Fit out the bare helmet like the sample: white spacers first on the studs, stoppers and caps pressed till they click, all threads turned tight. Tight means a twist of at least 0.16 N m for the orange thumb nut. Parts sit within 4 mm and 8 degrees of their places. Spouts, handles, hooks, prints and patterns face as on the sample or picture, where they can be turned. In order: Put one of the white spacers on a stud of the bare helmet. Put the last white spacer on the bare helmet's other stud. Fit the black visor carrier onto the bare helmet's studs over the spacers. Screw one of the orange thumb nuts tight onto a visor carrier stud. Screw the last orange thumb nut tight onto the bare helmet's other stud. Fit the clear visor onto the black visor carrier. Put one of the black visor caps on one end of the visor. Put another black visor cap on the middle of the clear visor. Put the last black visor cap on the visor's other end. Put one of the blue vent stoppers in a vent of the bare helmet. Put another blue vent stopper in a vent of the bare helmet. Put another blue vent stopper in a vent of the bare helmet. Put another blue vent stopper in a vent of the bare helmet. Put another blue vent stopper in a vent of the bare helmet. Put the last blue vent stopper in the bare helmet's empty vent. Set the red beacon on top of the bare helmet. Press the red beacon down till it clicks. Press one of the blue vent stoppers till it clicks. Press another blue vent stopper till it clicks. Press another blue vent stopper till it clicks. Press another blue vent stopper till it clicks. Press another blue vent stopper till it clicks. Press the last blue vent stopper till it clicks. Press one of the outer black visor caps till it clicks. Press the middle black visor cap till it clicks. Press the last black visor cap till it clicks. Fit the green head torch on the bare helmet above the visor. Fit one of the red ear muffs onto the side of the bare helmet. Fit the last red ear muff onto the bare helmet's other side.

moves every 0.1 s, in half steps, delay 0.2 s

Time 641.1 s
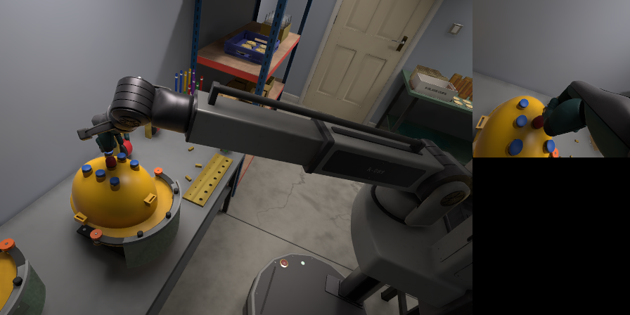C540 R443612373497600503432496573000t526549583i517556621m506538590r491533584l477535579e491567357

R501502502499494498500t498498499i501495499l502499496
R501506502496490498500l500500498
R500508500495490496500t498499499l500500499
R500508500495490496500
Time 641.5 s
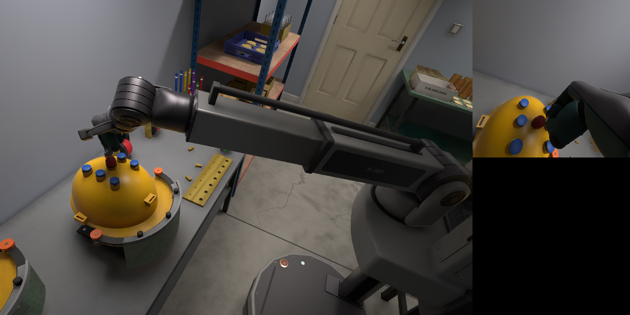C540 R443613373498600502430497571000t522545581i518552620m506536587r491532578l481532572e491568358

hold
hold
hold
R501502502
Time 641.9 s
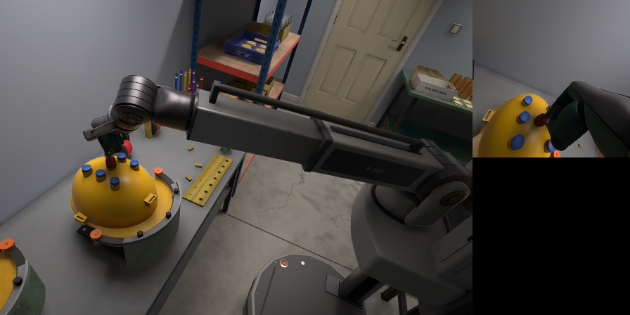C540 R443614372500600500426500567000t521545580i518550619m506536587r491532578l480532571e491568359

R501506502
R499510503
R499510503
R500510504
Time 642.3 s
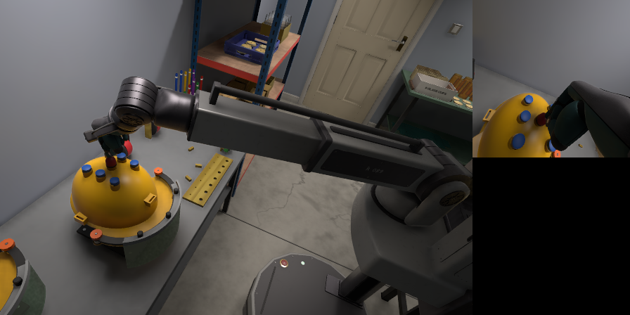C540 R443616372500600500426500567000t521545580i518550619m506536587r491532578l480532571e491569359

R501514502
R501518502
R501522502
R501526502i499501500
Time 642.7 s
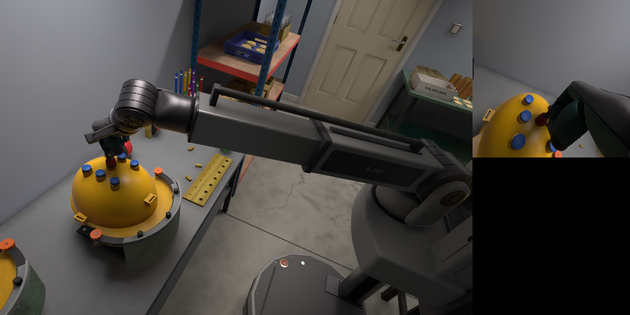C540 R443616372499600500426499567000t521545580i518549619m506536587r491532578l480532571e491570359

R501532502
R501536502i499503501
R497502502500500500500i499503501
Ri499504501
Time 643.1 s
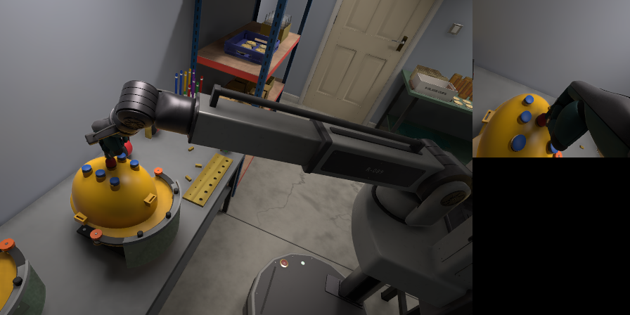C540 R443616373498600500426498567000t521545580i518547618m506536587r491532578l480532571e491571359

hold
Ri500501500
hold
Ri500499500
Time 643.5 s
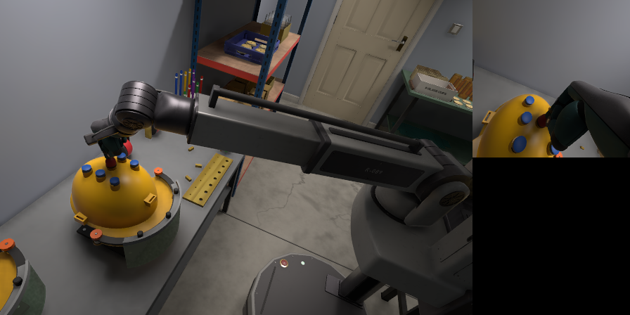C540 R442616372498600500426498567000t521545580i518551620m506536587r491532578l480532571e491570359

Ri499502501
R500496500
R498490497i500498499
R492494482
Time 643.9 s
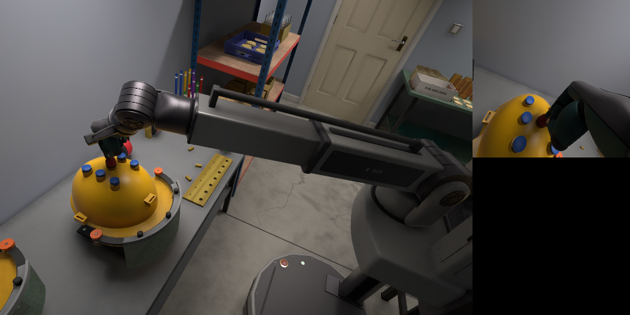C540 R442616372498600500426498567000t521545580i517552620m506536587r491532578l480532571e491570359

R487504466i500498499
R486516464i500499500
R490524471i500498500
R495520484i500499500
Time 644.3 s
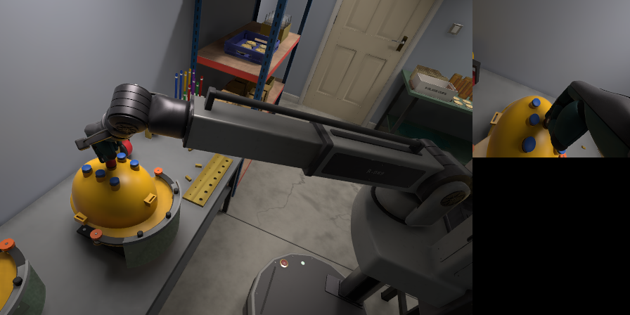C540 R440617366498600500426498567000t521545580i518549619m506536587r491532578l480532571e489571354

Ri500501500
hold
hold
R499500503
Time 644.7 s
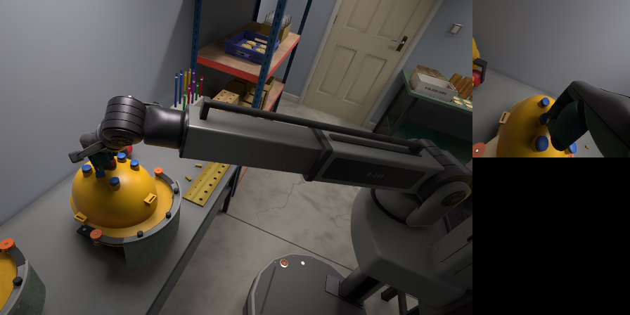C540 R440620364498600500426498567000t521545580i518549619m506536587r491532578l480532571e488573352

R500502504498500497500
R501506506
R500508504501500497500
R499510503i499504502
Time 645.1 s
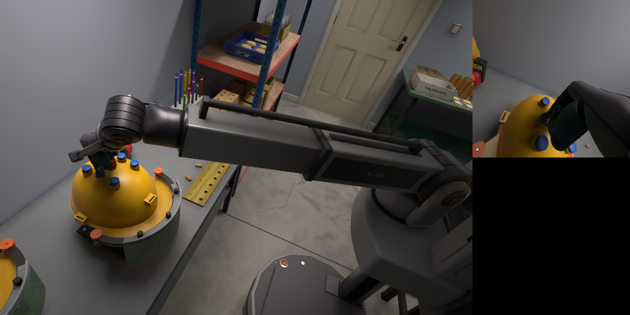C540 R440620364499600499426500567000t521545580i518550619m506536587r491532578l480532571e488573352

R501514502
R501518502i499503501
R499524503499500498500i500501500
R499528503
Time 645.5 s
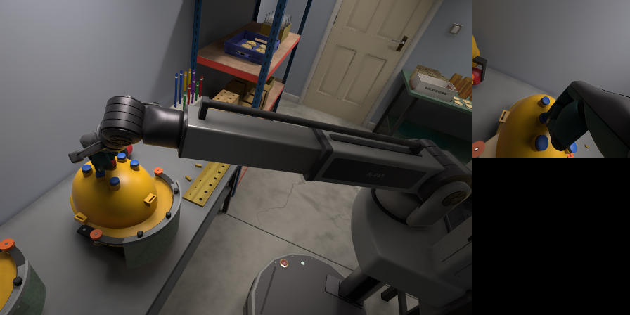C540 R440620364499600500426499567000t521545580i518549619m506536587r491532578l480532571e487574352

R501532502i499502501
R503536501i499505502
R504540500i499504502
R497502502500500500500
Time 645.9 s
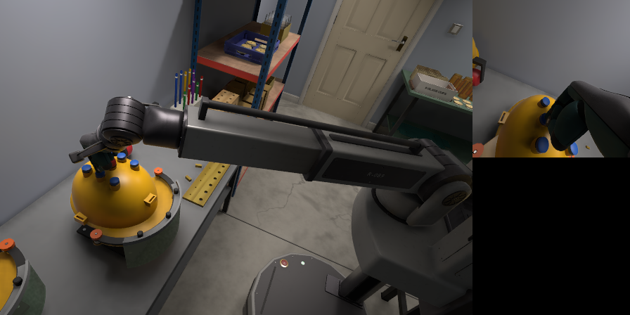C540 R439621364498600500426499567000t521545580i518546618m506536587r491532578l480532571e487574352

hold
Ri499504501
Ri500502501
hold
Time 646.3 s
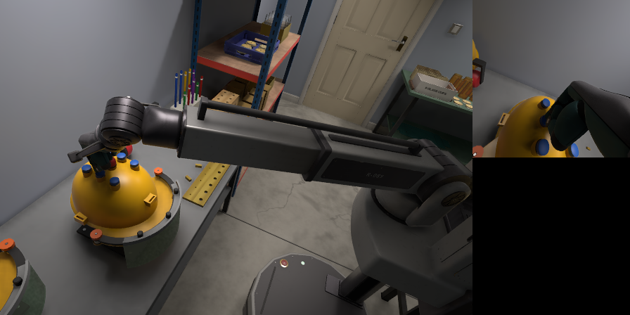C540 R439621364498600500426498567000t521545580i518549619m506536587r491532578l480532571e487574352

Ri500501500
R499500503
R496494505
R483490507i500499500
R469492514i500497499
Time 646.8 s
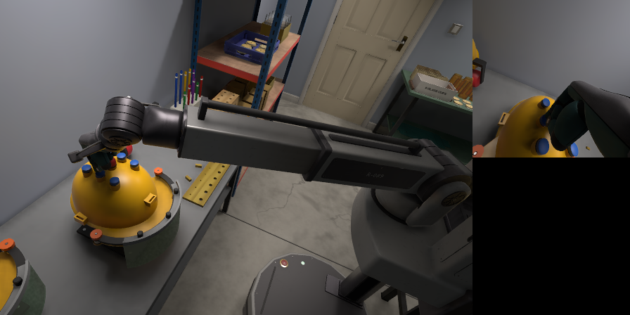C540 R439620364498600500426499567000t521545580i518550619m506536587r491532578l480532571e487573352

R461500516i500498500
R464508517i500501500
R476508514
R491504508500500500500i500501500
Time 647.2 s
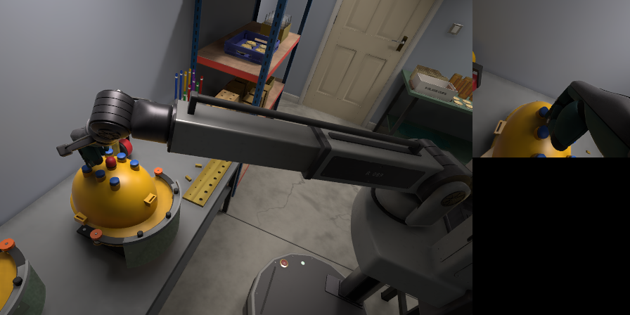C540 R432620367498600500426499567000t521545580i518549619m506536587r491532578l480532571e479573355

hold
hold
hold
R503500501499500498500
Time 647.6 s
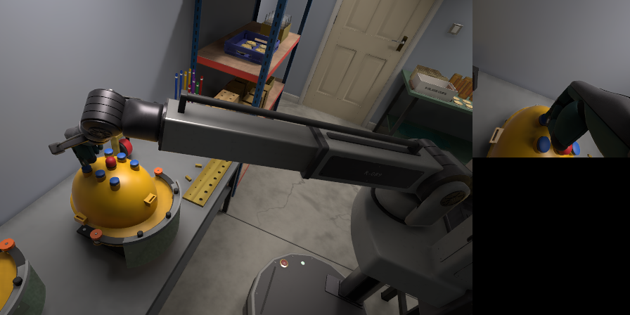C540 R430621368499600500426499567000t521545580i518550619m506536587r491532578l480532571e478574355

R504504500
R504508502
R502510503
R501512502i499503501
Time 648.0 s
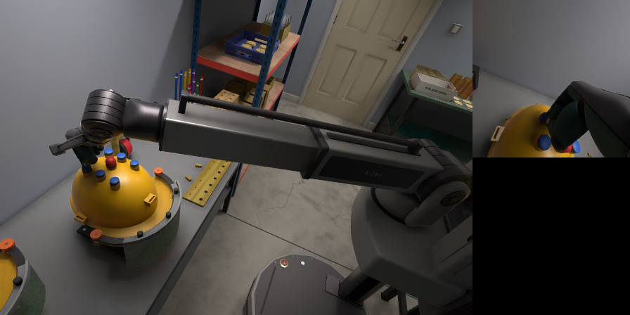C540 R430621368499600500426500567000t521545580i518550619m506536587r491532578l480532571e478574355

R501516502
R501522502501500497500
R499526503
R501530502i499503501
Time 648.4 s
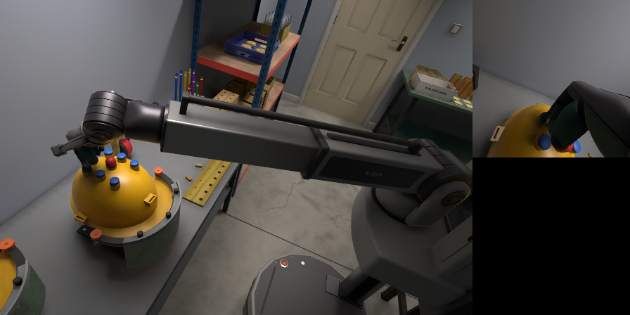C540 R430622368499600500426499567000t521545580i518549619m506536587r491532578l480532571e478575355

R501534502
R503538501i499503501
R503542501
R497502502500500500500
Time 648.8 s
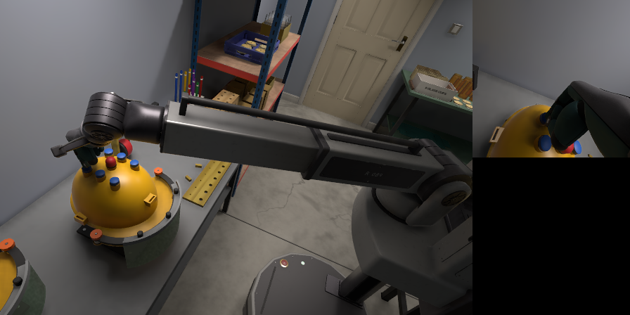C540 R430622368498600500426498567000t521545580i518548618m506536587r491532578l480532571e478575355

hold
Ri500501500
Ri499503501
Ri499503501
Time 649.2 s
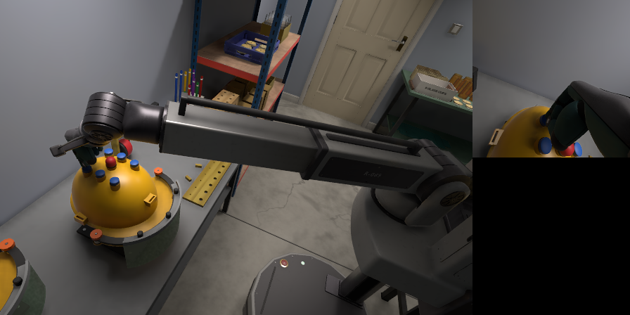C540 R429622368497600500426498567000t521545580i518550619m506536587r491532578l480532571e478575355

Ri500499500
R502502503
R501496506i500498499
R506490518
R514488536i500499500
R520492553i500501501
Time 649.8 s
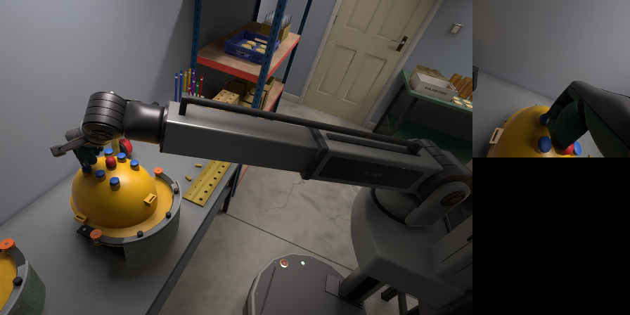C540 R430621368498600500426498567000t521545580i518549619m506536587r491532578l480532571e479574356

R524498565
R527502561
R521502548
R512502528
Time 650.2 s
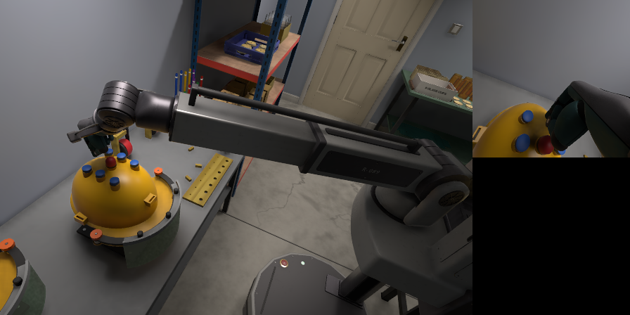C540 R434620380498600500426498567000t521545580i518550619m506536587r491532578l480532571e484573367

R505502513
hold
hold
hold
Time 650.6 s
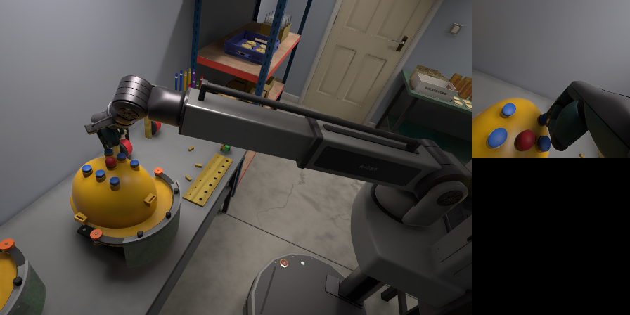C540 R437620385498600500426498567000t521545580i518550619m506536587r491532578l480532571e486574370

R502504503500500496500
R502508503
R500510504501500497500
R499510503
R501514502499500498500
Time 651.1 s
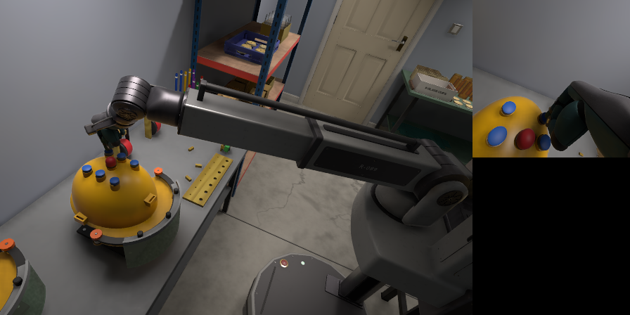C540 R437621385500600500426500567000t521545580i518550619m506536587r491532578l480532571e485574370

R501520502
R501524502
R501528502i499501500
R501532502
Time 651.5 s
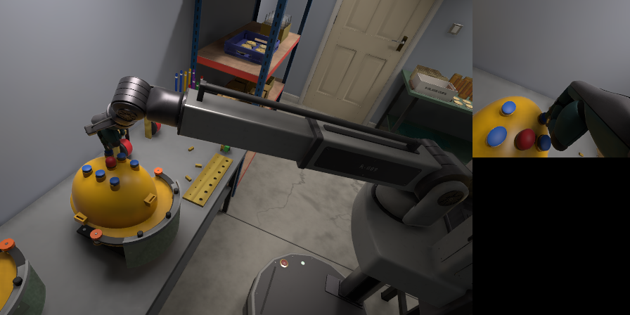C540 R437622385499600500425499567000t521545580i518549619m506536587r491532578l480532571e485575370

R503536501
R504540500i499500500
R497502502500500500500i499502501
Ri499502501
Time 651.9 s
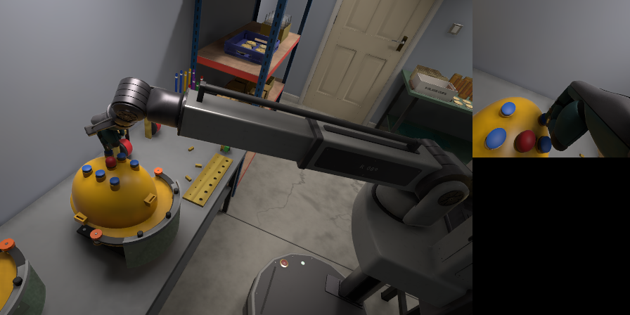C540 R437622385498600500425499567000t521545580i518548618m506536587r491532578l480532571e484575370

Ri499503501
hold
hold
hold
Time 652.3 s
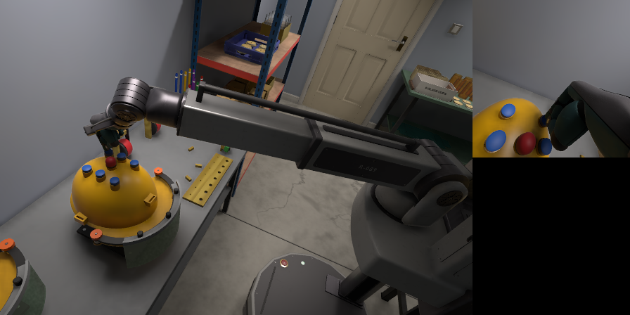C540 R436622385498600500425498567000t521545580i518549619m506536587r491532578l480532571e485575370

R504496502
R511488498
R526484489
R541486483i500499500
R542494484
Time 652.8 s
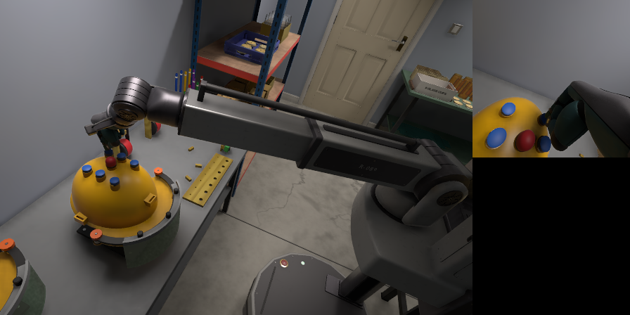C540 R438620384498600500425499567000t521545580i518551620m506536587r491532578l480532571e488573369

R534500491
R520502498499500498500
hold
hold
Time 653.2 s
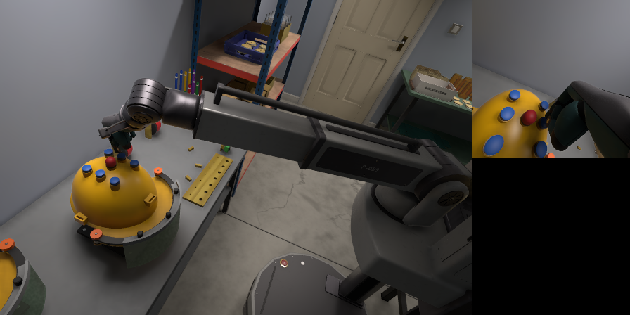C540 R446619381498600501426498567000t521545580i518550619m506536587r491532578l480532571e495573367

hold
hold
R501502502
R501504502
R501506502499500498500
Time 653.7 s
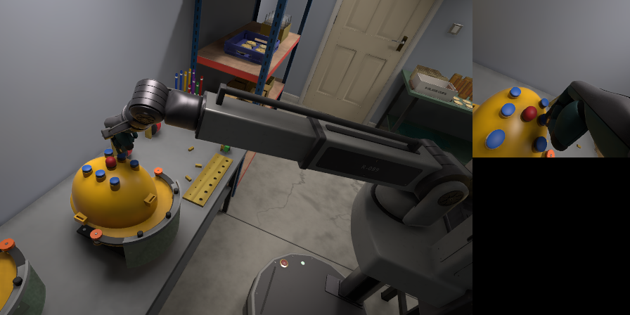C540 R446619381499600500425499567000t521545580i518550619m506536587r491532578l480532571e495573367

R501506502
R501508502
R499512503
R499516503
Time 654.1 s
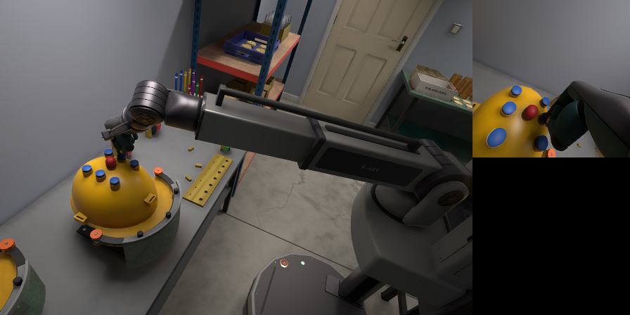C540 R447620381500600500425500567000t521545580i518550619m506536587r491532578l480532571e495573367

R501520502501500497500
R501524502
R501528502
R504532502i500502501
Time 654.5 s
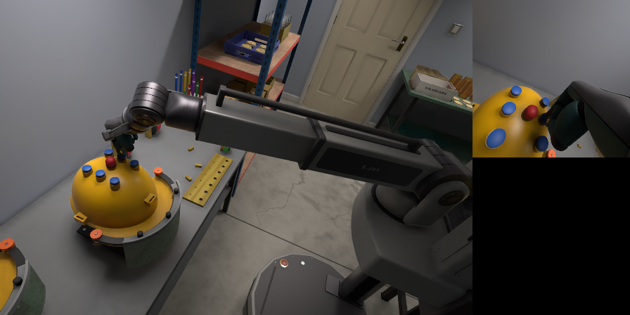C540 R446621381499600500425499567000t521545580i518549619m506536587r491532578l480532571e494574367

R503536501
R497502502500500500500
Ri499504501
hold
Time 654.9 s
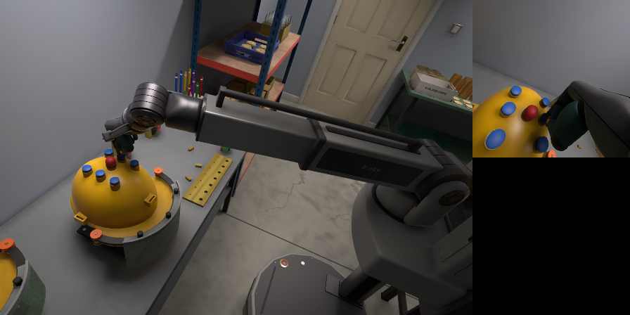C540 R446621381498600500426498567000t521545580i518548619m506536587r491532578l480532571e494574367

Ri500501500
hold
hold
R504498502i499503501
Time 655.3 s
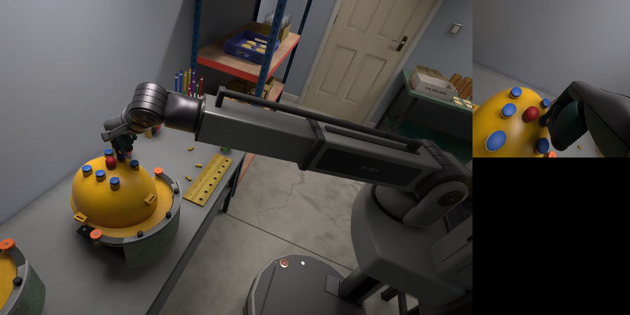C540 R446621381498600501425498567000t521545580i518551619m506536587r491532578l480532571e494574367

R511492498
R529490490i500498500
R544494483
R542502484
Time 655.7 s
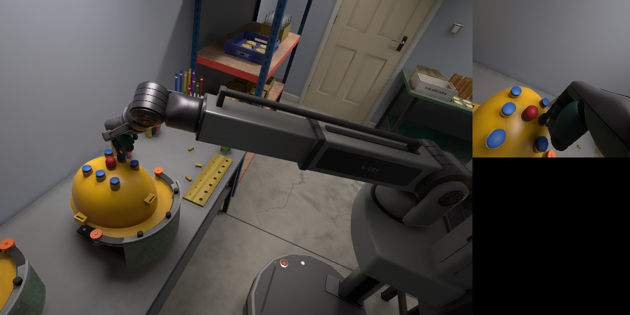C540 R447620381498600501425498567000t521545580i517553620m506536587r491532578l480532571e497573366

R532508491
R517508497
hold
hold
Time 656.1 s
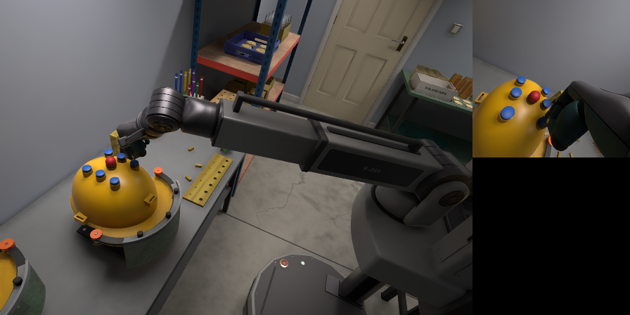C540 R456620377498600501425498567000t521545580i518550619m506536587r491532578l480532571e505574363

hold
R499502503499500498500
R500506504498500497500
R502508503
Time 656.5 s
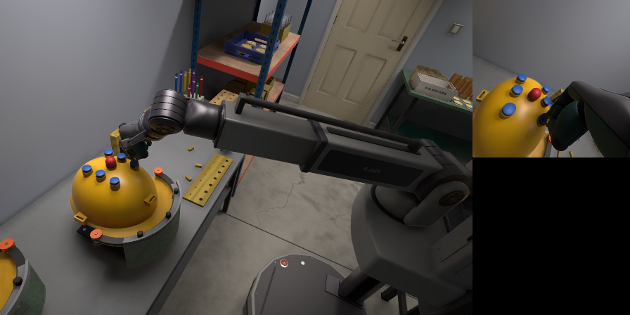C540 R456621377499600501425499567000t521545580i518550619m506536587r491532578l480532571e504574363

R501510502499500498500
R501512502
R499518503
R499522503
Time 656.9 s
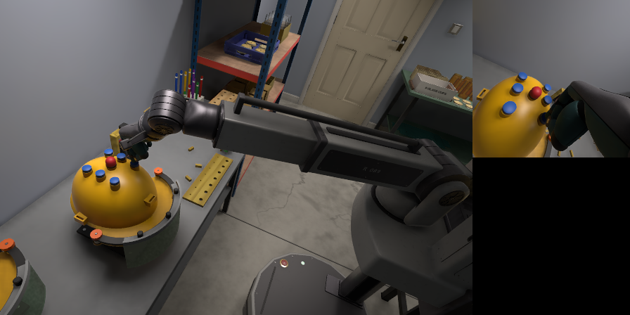C540 R456621377500600500425500567000t521545580i518549619m506536587r491532578l480532571e504575364

R501526502
R501530502
R503534501i500502501
R502538499
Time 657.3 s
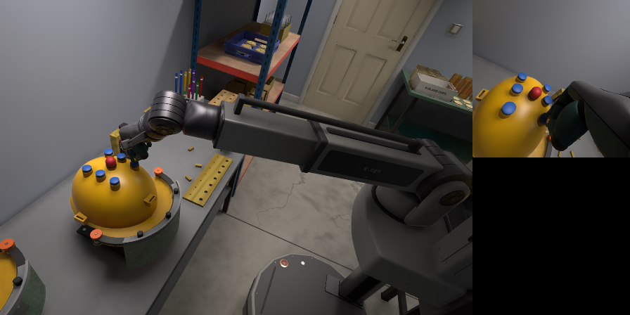C540 R456622378499600500425499567000t521545580i518548619m506536587r491532578l480532571e504575364

R497502502500500500500i499503501
Ri499504501
hold
Ri500501500
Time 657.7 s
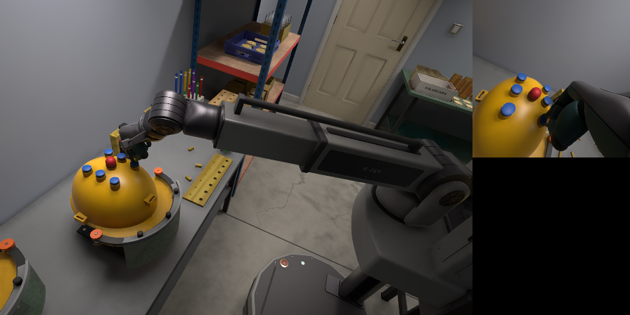C540 R455622378498600500425498567000t521545580i518550619m506536587r491532578l480532571e504575364

hold
Ri500499500
R501502502i499502501
R499496498i500502501
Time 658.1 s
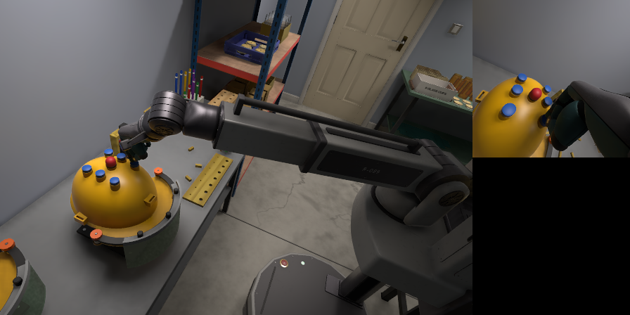C540 R455622378498600500425498567000t521545580i518551620m506536587r491532578l480532571e504575364

R495490491i500498499
R487490475
R481494456
R476496440
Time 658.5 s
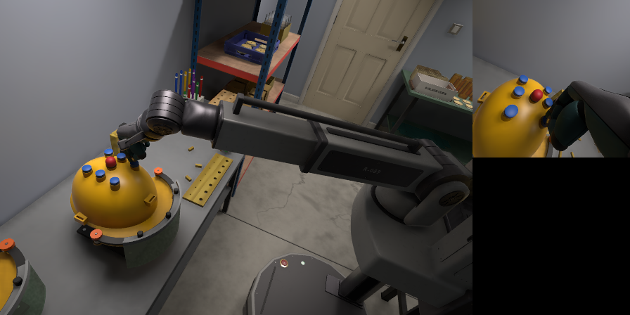C540 R454620375498600500425499567000t521545580i518550619m506536587r491532578l480532571e502574361

R478500439
R483502452
R489502469
R496502489
